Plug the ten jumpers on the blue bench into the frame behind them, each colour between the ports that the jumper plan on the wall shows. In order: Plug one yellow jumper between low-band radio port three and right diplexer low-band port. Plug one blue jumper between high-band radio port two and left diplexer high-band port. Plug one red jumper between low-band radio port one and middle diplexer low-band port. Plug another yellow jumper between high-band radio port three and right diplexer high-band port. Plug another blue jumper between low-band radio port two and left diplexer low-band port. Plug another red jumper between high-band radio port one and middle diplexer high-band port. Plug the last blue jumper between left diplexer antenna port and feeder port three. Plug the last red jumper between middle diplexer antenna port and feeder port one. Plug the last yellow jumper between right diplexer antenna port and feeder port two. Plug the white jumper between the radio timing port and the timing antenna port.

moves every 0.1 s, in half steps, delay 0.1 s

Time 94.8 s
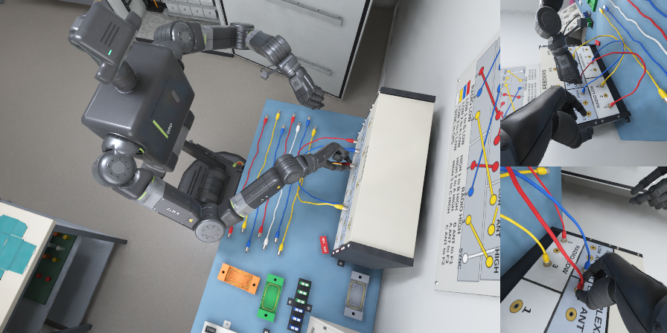C569 R551742337584544470534499594001t514536624i517558626m507545563r490543556l478542551e438738292 L532729392577564500499500600012t515472624i515434625m507457574r490460566l478461559e463734472

R512496490499504498500t505536482i506466482
R517496486i507466481
R520496483
R523498480
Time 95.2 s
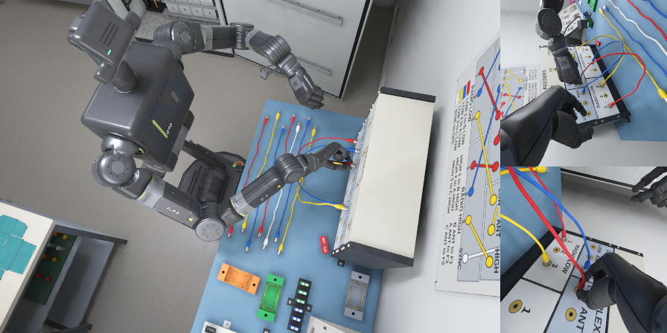C569 R551742337584544469535499594000t513537624i517558625m507545563r490543556l478542551e439738292 L532729392577564500499500600012t515472624i515434625m507457574r490460566l478461559e463734472

R524498478
R519498481
hold
hold
